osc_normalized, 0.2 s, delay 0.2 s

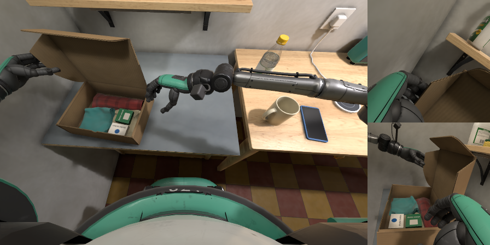R 391 89 166, -23 52 -82, 57 76 32, 42, tips 15 19 124, 21 76 125, 4 75 125, -12 76 122, -28 78 109. L 513 440 221, 57 -74 -36, -79 -61 -1, 50, tips 15 -14 124, 21 -79 126, 4 -80 126, -12 -80 121, -27 -82 110. Base. Head 0 55. Camera 127 0 546, 46 0 -89, 0 -100 0

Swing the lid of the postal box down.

[0.078, -0.047, 0.061, 0.096, 0.133, -0.096, 0.13, 0.000, 0.000, 0.000, 0.000, 0.000, 0.000, 0.000, 0.000, 0.000, 0.000, 0.000, 0.000, 0.000, 0.000, 0.000, 0.000, 0.000, 0.000, 0.000, 0.000, 0.000, -0.03, 0.000, 0.000, 0.000, 0.000, 0.000, 0.000, 0.000, 0.000, 0.000, 0.000, 0.000, 0.000, 0.000, 0.000, 0.000, 0.000, 0.000, 0.000, 0.000, 0.000]
